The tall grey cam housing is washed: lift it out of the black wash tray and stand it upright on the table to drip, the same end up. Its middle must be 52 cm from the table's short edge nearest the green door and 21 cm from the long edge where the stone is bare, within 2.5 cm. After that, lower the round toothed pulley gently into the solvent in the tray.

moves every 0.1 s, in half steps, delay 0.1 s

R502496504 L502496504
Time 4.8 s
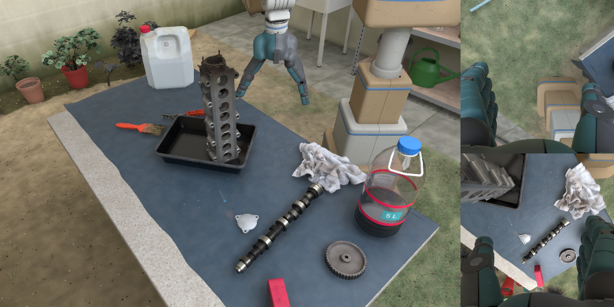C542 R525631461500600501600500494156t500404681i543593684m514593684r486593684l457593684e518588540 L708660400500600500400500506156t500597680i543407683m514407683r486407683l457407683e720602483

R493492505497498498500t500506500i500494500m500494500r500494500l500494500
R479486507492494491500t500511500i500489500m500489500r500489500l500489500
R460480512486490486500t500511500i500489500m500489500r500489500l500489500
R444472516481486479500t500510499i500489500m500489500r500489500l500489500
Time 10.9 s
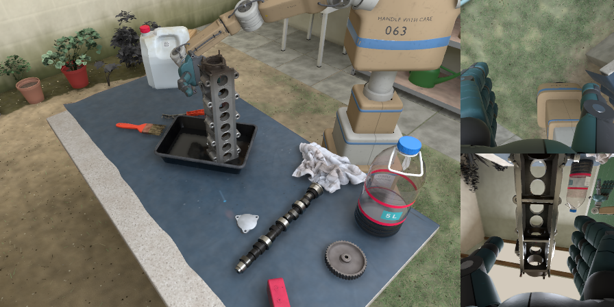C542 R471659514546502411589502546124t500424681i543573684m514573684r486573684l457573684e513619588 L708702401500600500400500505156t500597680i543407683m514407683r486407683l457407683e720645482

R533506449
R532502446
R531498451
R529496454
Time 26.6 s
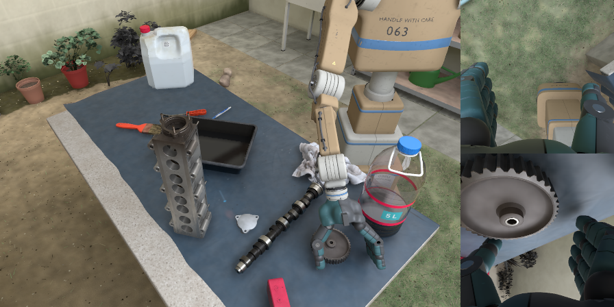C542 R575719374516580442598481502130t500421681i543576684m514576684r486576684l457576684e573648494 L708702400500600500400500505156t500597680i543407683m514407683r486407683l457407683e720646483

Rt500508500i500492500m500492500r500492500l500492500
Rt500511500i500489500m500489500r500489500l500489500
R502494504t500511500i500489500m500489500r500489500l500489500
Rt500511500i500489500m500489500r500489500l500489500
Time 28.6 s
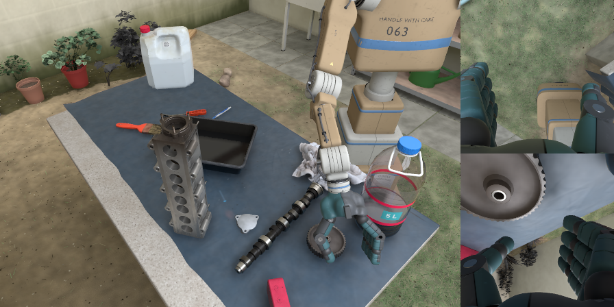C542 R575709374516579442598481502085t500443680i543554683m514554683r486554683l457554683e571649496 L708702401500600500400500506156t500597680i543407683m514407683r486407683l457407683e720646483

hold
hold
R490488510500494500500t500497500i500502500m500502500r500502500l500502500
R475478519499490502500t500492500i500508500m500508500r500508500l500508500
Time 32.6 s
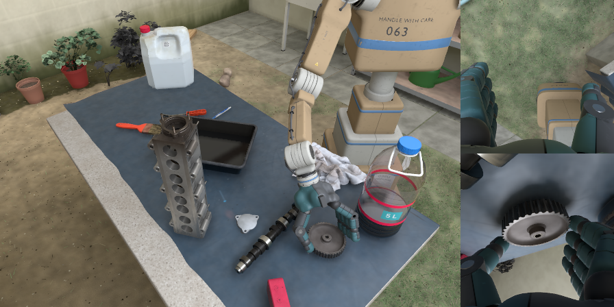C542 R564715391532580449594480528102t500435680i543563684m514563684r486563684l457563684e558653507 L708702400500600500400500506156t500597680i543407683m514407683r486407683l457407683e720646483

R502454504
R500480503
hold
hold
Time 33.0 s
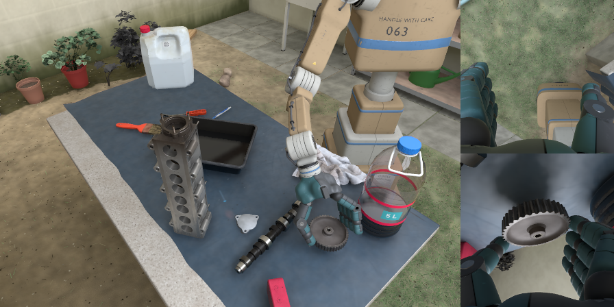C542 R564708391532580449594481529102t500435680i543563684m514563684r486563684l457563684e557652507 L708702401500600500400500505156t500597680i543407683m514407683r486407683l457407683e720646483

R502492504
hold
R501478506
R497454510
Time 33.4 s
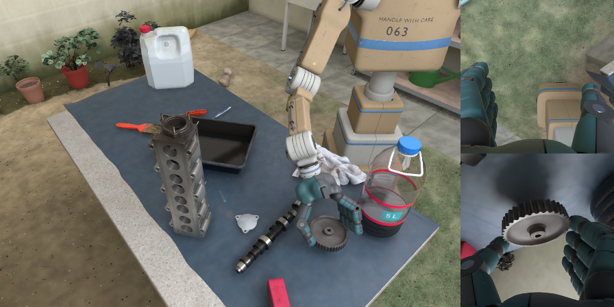C542 R564708391532580449594481529102t500435680i543563684m514563684r486563684l457563684e556652508 L708702400500600500400500505156t500597680i543407683m514407683r486407683l457407683e720646483

R484434523
R466428547
R445440566
R435462579500502500500
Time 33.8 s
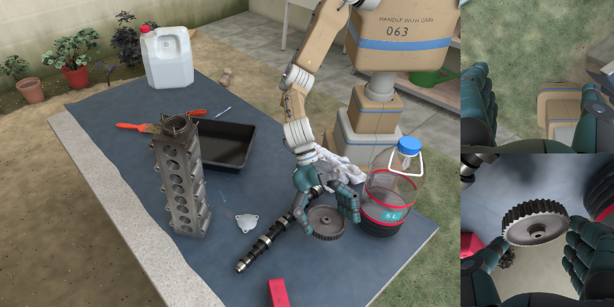C542 R559695397532579448594481528102t500435680i543563684m514563684r486563684l457563684e546652516 L708702400500600500400500506156t500597680i543407683m514407683r486407683l457407683e720646483

R430480582
R428490584
R428492584501502498500
R428494584
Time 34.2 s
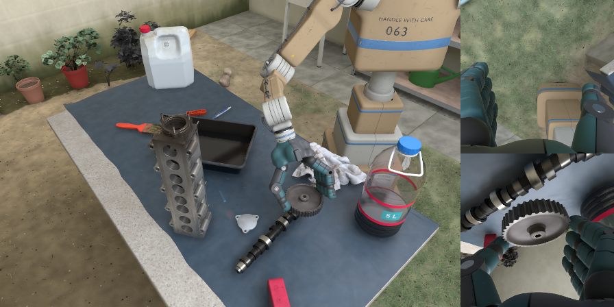C542 R543692415531579448594481527102t500435680i543563684m514563684r486563684l457563684e531648534 L708702401500600500400500505156t500597680i543407683m514407683r486407683l457407683e720646483

R428492584502502501500
R430492585
R430490585500502500500
R428490584
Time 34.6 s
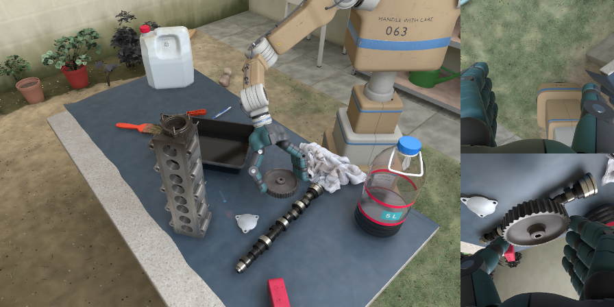C542 R527692433530580447595481525102t500435680i543563684m514563684r486563684l457563684e518637553 L708702401500600500400500506156t500597680i543407683m514407683r486407683l457407683e720645483

R428492584
R428492584502502501500
R430492582
R431490583502502501500
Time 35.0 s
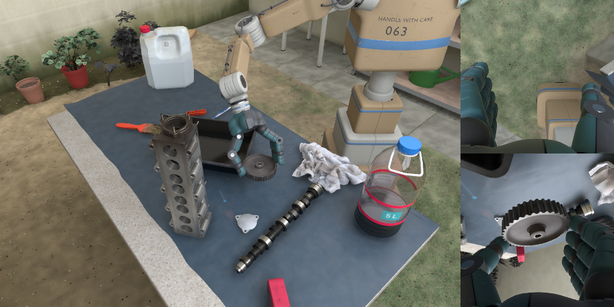C542 R511691451529579447595481524102t500435680i543563684m514563684r486563684l457563684e511621567 L708702401500600500400500506156t500597680i543407683m514407683r486407683l457407683e720645483

R430490585
R430490585501502498500
R428494584501504498500
R433498582
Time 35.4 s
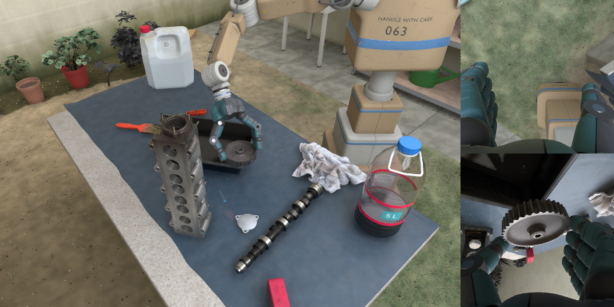C542 R497690466529580447596481523102t500435680i543563684m514563684r486563684l457563684e508608574 L708702401500600500400500506156t500597680i543407683m514407683r486407683l457407683e721645483

R439510577
R448524566500502500500
R462538551
R475546534
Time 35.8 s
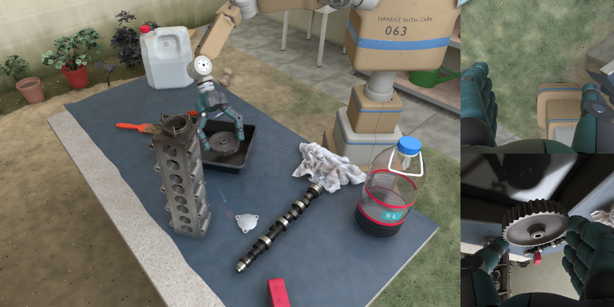C542 R481695484528579446596480521102t500435680i543563684m514563684r486563684l457563684e509607580 L708702401500600500400500506156t500597680i543407683m514407683r486407683l457407683e721645483

R488546518
R497542510
R501536506
R502530504
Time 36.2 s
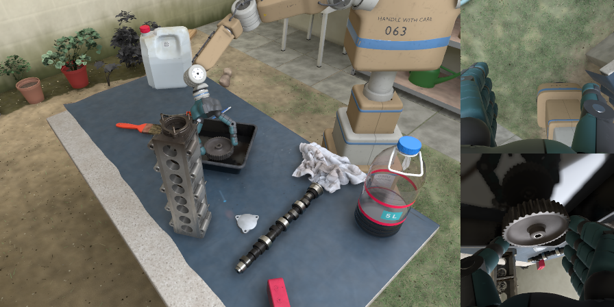C542 R478707487528579446596480521102t500435680i543563684m514563684r486563684l457563684e511619578 L708702400500600500400500506156t500597680i543407683m514407683r486407683l457407683e721645483

R503522502
R503516502
R503508502
hold
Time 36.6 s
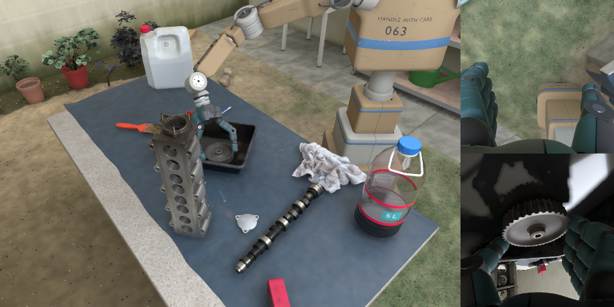C542 R478712487528579446596480521102t500435680i543563684m514563684r486563684l457563684e513624577 L708702401500600500400500506156t500597680i543407683m514407683r486407683l457407683e721645483

hold
hold
hold
hold
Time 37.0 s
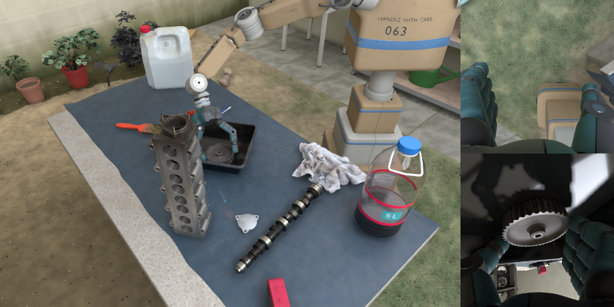C542 R478713487528579446596480521102t500435680i543563684m514563684r486563684l457563684e513624577 L708702401500600500400500505156t500597680i543407683m514407683r486407683l457407683e721645483

hold
R503490502
hold
hold
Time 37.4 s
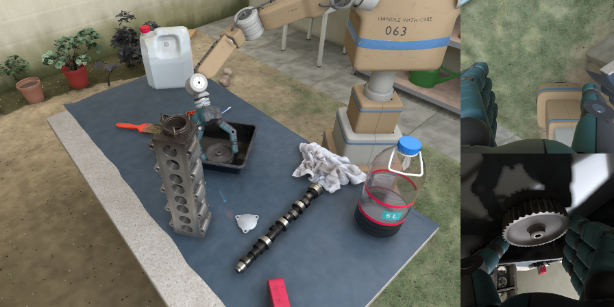C542 R478713487528579446596480521102t500435680i543563684m514563684r486563684l457563684e513624577 L708702401500600500400500506156t500597680i543407683m514407683r486407683l457407683e721645483

hold
R502496504
R502500504
R502502501
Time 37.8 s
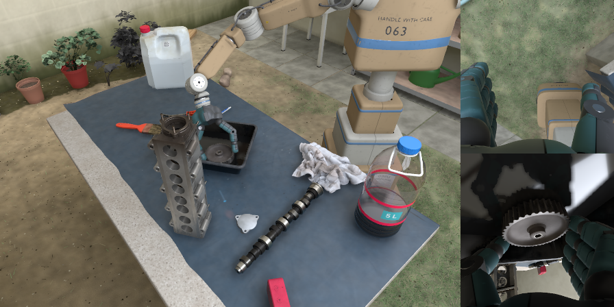C542 R478714488528579446596480521102t500435680i543563684m514563684r486563684l457563684e513625577 L708702401500600500400500506156t500597680i543407683m514407683r486407683l457407683e720645483

R502502501
R503504502
R503504505
R502504504
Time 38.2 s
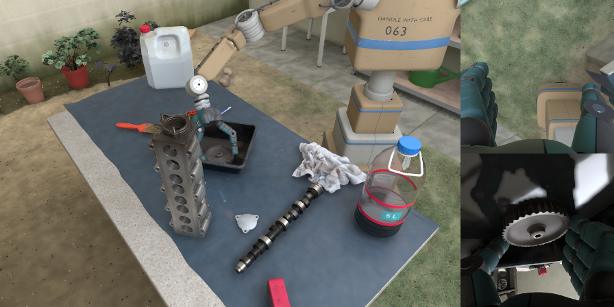C542 R478716487528579446596480521102t500435680i543563684m514563684r486563684l457563684e514627576 L708702401500600500400500506156t500597680i543407683m514407683r486407683l457407683e720645483

R503504502
R503504502
R502492504
hold
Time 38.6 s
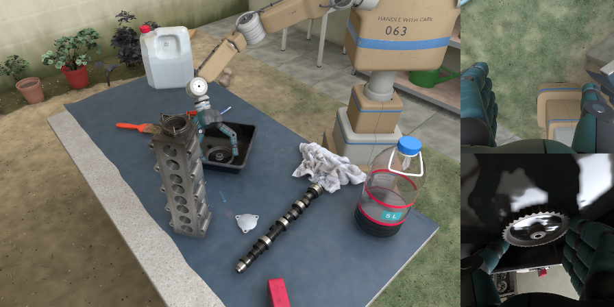C542 R478717487528579446596480521102t500435680i543563684m514563684r486563684l457563684e514628575 L708702401500600500400500505156t500597680i543407683m514407683r486407683l457407683e720645483

hold
hold
hold
hold
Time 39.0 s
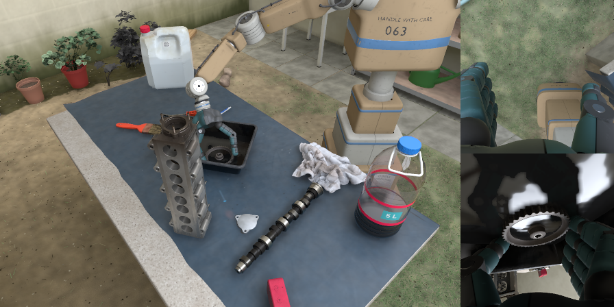C542 R478717488528579446596480521102t500435680i543563684m514563684r486563684l457563684e514628575 L708702401500600500400500506156t500597680i543407683m514407683r486407683l457407683e720645483

R502496501t500523499i500490500m500490500r500490500l500490500
Rt500512501i500497501m500497501r500497501l500497501
Rt500497501i500506500m500506500r500506500l500506500
R503494502t500490500i500510500m500510500r500510500l500510500
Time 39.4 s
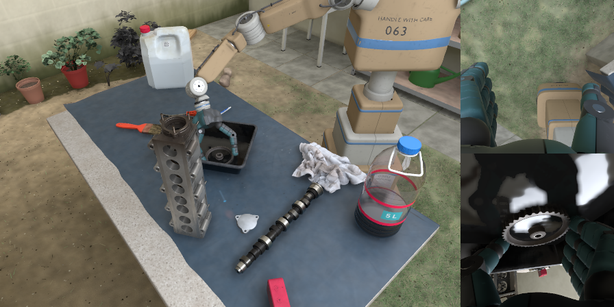C542 R478717487528579446596480521103t500435680i543564684m514564684r486564684l457564684e514628575 L708702401500600500400500506156t500597680i543407683m514407683r486407683l457407683e720645483

Rt500488500i500509500
R503496502
Rt500495500i500502500
hold
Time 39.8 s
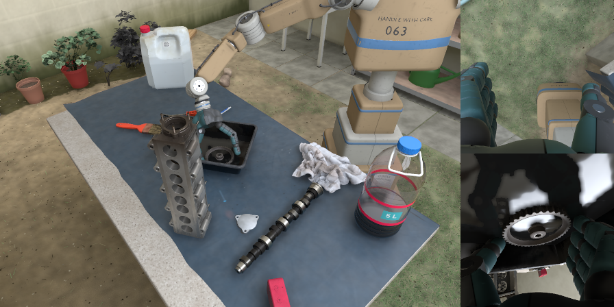C542 R478717488528580446596480521121t500426681i543572684m514572684r486572684l457572684e514628575 L708702401500600500400500506156t500597680i543407683m514407683r486407683l457407683e720645483

R502496501499500502500
hold
Rt500498499
Rt500498499
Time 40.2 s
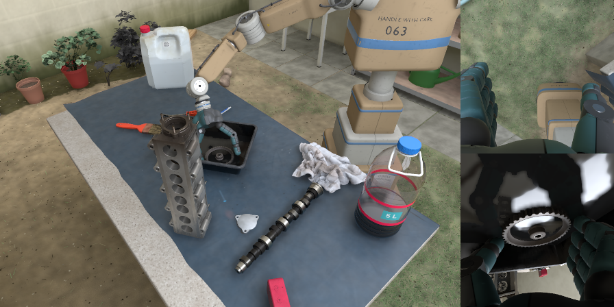C542 R478717487527580446596481520122t500425681i543573684m514573684r486573684l457573684e514628576 L708702401500600500400500505156t500597680i543407683m514407683r486407683l457407683e720645483

Rt500498499
hold
hold
R503478502
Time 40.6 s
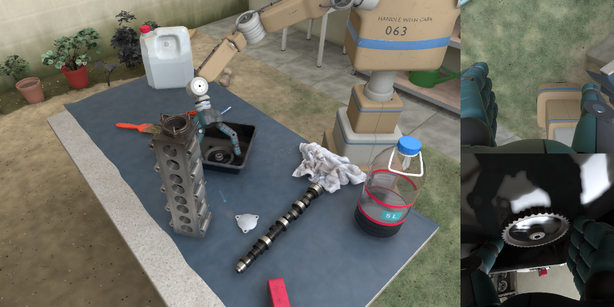C542 R478717487527580446596481521123t500424680i543573684m514573684r486573684l457573684e514628576 L708702401500600500400500506156t500597680i543407683m514407683r486407683l457407683e720645483

R503456502
R501432506t500501500
R501414508
R500406510
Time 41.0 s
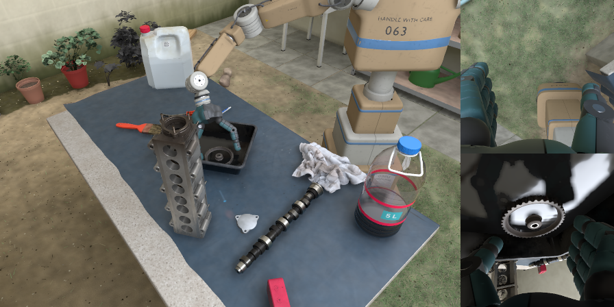C542 R478709487527580446596481520124t500423680i543573684m514573684r486573684l457573684e512620578 L708702401500600500400500506156t500597680i543407683m514407683r486407683l457407683e720645483

R500408510
R500426510
R501448508
R502472507
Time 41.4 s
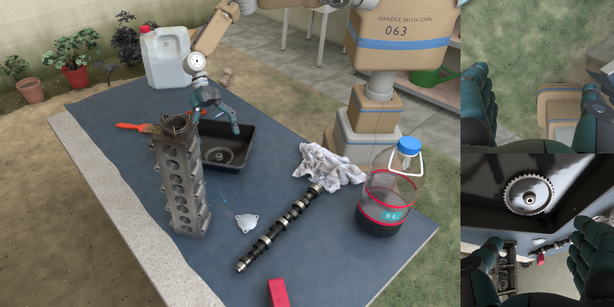C542 R477690489527580446596481520123t500424680i543573684m514573684r486573684l457573684e508596580 L708702401500600500400500505156t500597680i543407683m514407683r486407683l457407683e720645482

hold
R503494505
R503494505500500500500
hold
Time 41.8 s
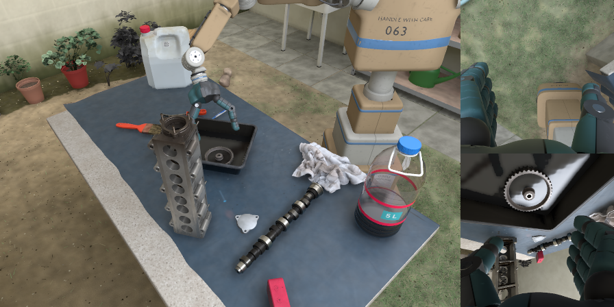C542 R477688489527580446596481521123t500424680i543573684m514573684r486573684l457573684e508595580 L708702401500600500400500506156t500597680i543407683m514407683r486407683l457407683e720645483

hold
hold
hold
hold
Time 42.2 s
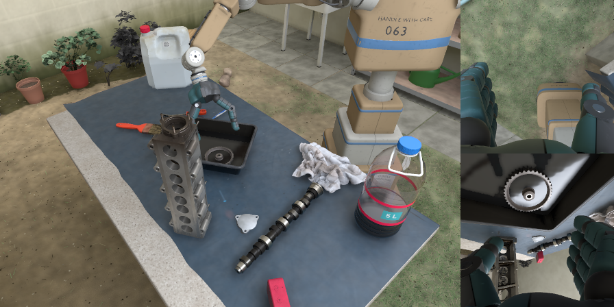C542 R477688489527580446596481521123t500424680i543573684m514573684r486573684l457573684e508595580 L708702401500600500400500506156t500597680i543407683m514407683r486407683l457407683e720645483

hold
hold
hold
hold
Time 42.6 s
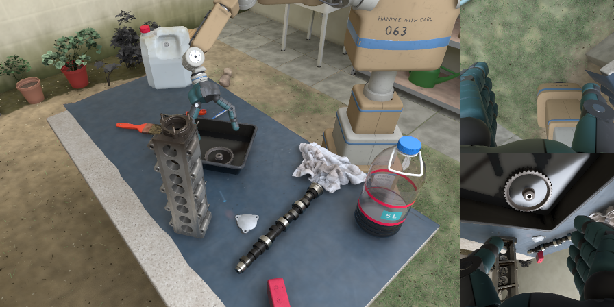C542 R477688489527580446596481521123t500424680i543573684m514573684r486573684l457573684e508595580 L708702401500600500400500506156t500597680i543407683m514407683r486407683l457407683e720645483

hold
hold
hold
hold
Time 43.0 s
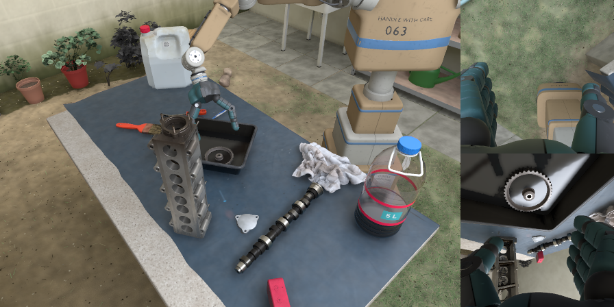C542 R477688489527580446596481521123t500424680i543573684m514573684r486573684l457573684e508595580 L708702401500600500400500506156t500597680i543407683m514407683r486407683l457407683e720645483

hold
hold
hold
hold
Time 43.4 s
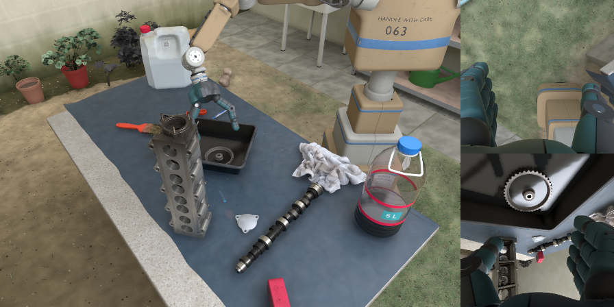C542 R477688489527580446596481521123t500424680i543573684m514573684r486573684l457573684e508595580 L708702401500600500400500506156t500597680i543407683m514407683r486407683l457407683e720645483

done
